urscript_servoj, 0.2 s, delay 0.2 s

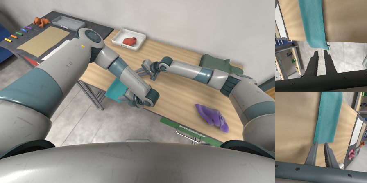R joints 54 31 -79 93 64 -37 -97, 654 7 854, 31 65 -69, 30 63 72, 22. L joints 80 -3 -129 109 71 -104 97, 441 107 854, 30 65 -70, -30 -63 -72, 19. Torso joints 802. Base. Head 0 60. Camera 123 -2 1510, 50 0 -87, 0 -100 0
servoj([0.9397, 0.5463, -1.3856, 1.6172, 1.1113, -0.6388, -1.6913]) # right
rq_move(212) # right
servoj([1.3978, -0.0530, -2.2487, 1.9074, 1.2322, -1.8167, 1.6928]) # left
rq_move(217) # left
set_torso([0.802])
set_base([0.000, 0.000, 0.0000])
set_head([0.0011, 1.0452])

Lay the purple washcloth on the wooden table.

servoj([0.9587, 0.5942, -1.3798, 1.6860, 1.1124, -0.6791, -1.6628]) # right
servoj([1.4098, -0.0767, -2.2097, 1.9335, 1.2722, -1.8475, 1.7217]) # left
rq_move(211) # left
set_base([0.000, 0.000, 0.0006])
